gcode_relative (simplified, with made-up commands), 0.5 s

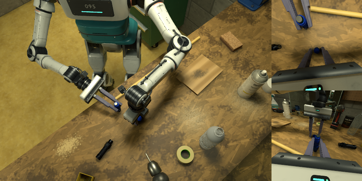R 532 152 57, 42 86 -29, 90 -44 0, 21. L 566 254 16, 0 0 -100, -87 50 0, 44. Camera 856 328 934, -42 -10 -90, -11 99 -6

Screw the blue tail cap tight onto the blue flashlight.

T1 G91 G1 X0.0 Y0.0 Z0.0 A0.0 B0.0 C0.0 S0.0
T2 G91 G1 X0.5 Y0.5 Z-1.6 A0.0 B0.0 C0.0 S3.7
